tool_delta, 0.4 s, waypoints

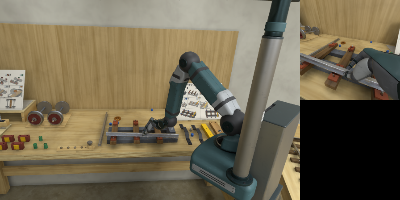R -13 697 1187, -62 79 -1, -7 -5 100, 1, tips 16 35 124, 16 57 126, 6 45 63. Base. Camera 781, 1 37 93, 100 -4 0

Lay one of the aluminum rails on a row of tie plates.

R497499503500500500499t501511497i502490497 B500500500
